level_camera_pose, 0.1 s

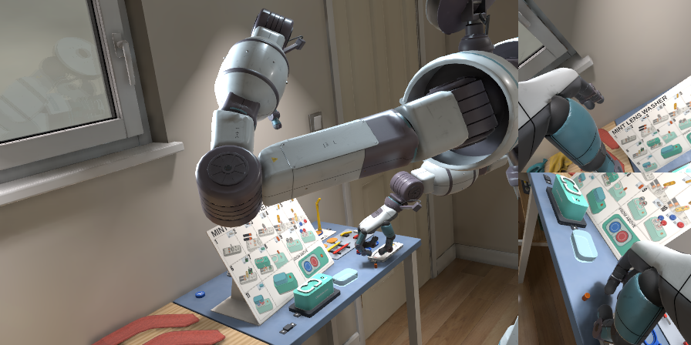R 291 708 1490, -6 100 0, -100 -6 -3, 9, tips 24 37 133, 26 78 135, 8 54 93. L -34 181 1259, 0 100 0, 73 0 -68, 119, tips 22 14 152, 30 -130 154, 6 -130 154. Base. Camera 740, -3 24 97, 99 14 0
R573677623494600500400494497009t500500500i500500500m500500500 L492545565500600500573500432119t500500500i500500500m500500500 B500500500

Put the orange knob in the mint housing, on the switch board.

R572678620494600500400494497009
